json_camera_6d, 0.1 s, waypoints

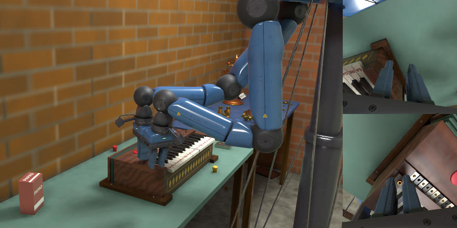R -105 153 1388, -4 96 27, -42 -26 87, 15. L -49 164 1251, -13 90 40, -85 11 -51, 26. Base. Camera 677, 4 -96 -27
{"right": {"position": [-0.105, 0.153, 1.388], "rotation": [-0.908, 0.075, -0.413, -0.418, -0.263, 0.870], "gripper": 0.015}, "left": {"position": [-0.049, 0.164, 1.251], "rotation": [0.507, 0.412, -0.757, -0.852, 0.105, -0.513], "gripper": 0.026}, "base": [0.000, 0.000, 0.000]}

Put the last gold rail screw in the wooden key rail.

{"right": {"position": [-0.099, 0.137, 1.391], "rotation": [-0.906, 0.076, -0.416, -0.421, -0.262, 0.868], "gripper": 0.015}, "left": {"position": [-0.050, 0.168, 1.227], "rotation": [0.523, 0.347, -0.778, -0.847, 0.114, -0.519], "gripper": 0.026}, "base": [0.000, 0.000, 0.000]}
